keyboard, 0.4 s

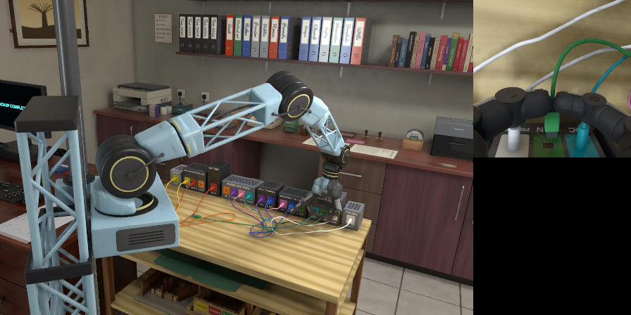R 365 712 1446, -12 99 -4, -90 -10 42, 0, tips 0 -13 158, 30 114 166, 0 11 160, -30 107 170. Base. Camera 1565, 1 31 95, 100 -4 0

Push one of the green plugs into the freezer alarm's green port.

> d1 f2 w1 x1 thumb 0 -1 0 index 0 -1 0 middle 0 1 0 ring 0 -2 1
